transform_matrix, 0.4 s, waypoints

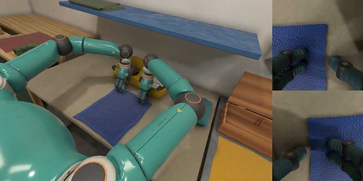R 590 -79 818, -3 -1 -100, -100 1 3, 31, tips 0 -25 146, 12 23 146, -12 23 146. L 592 71 818, -4 0 -100, 100 -1 -4, 32, tips 0 25 145, 12 -24 146, -12 -24 146. Base. Camera 55 -318 1342, 68 38 -62, 55 -83 10
right matrix: -0.010 -1.000 -0.027 0.590 -1.000 0.010 -0.008 -0.079 0.008 0.027 -1.000 0.818; gripper: 0.031; thumb: 0.000 -0.025 0.146; index: 0.012 0.023 0.146; middle: -0.012 0.023 0.146
left matrix: 0.006 0.999 -0.036 0.592 1.000 -0.006 -0.004 0.071 -0.004 -0.036 -0.999 0.818; gripper: 0.032; thumb: 0.000 0.025 0.145; index: 0.012 -0.024 0.146; middle: -0.012 -0.024 0.146
base: 0.000 0.000 0.000

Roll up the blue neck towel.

right matrix: -0.010 -1.000 -0.026 0.589 -1.000 0.011 -0.011 -0.079 0.011 0.025 -1.000 0.813; gripper: 0.021; thumb: 0.000 -0.019 0.145; index: 0.012 0.019 0.146; middle: -0.012 0.019 0.146
left matrix: 0.005 1.000 -0.031 0.592 1.000 -0.005 -0.004 0.071 -0.005 -0.031 -1.000 0.814; gripper: 0.012; thumb: 0.000 0.020 0.145; index: 0.012 -0.019 0.146; middle: -0.012 -0.020 0.146
